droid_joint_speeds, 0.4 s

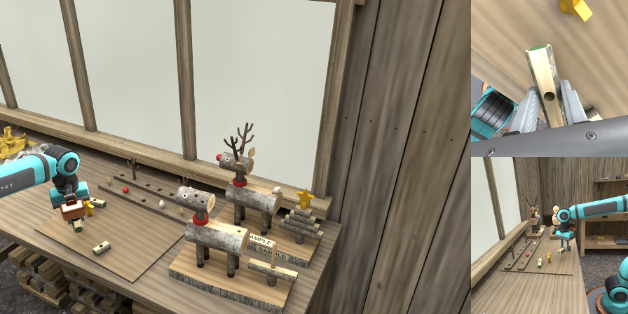R joints -3 -24 123 0 80 123, 414 18 85, 2 1 -100, 86 -51 1, 29. Base. Camera -168 -979 930, 73 47 -50, 55 -84 1

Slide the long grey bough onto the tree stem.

[0.64, 0.03, -0.21, 0.02, 0.14, -0.88, 0.77, 0.000, 0.000, 0.000]
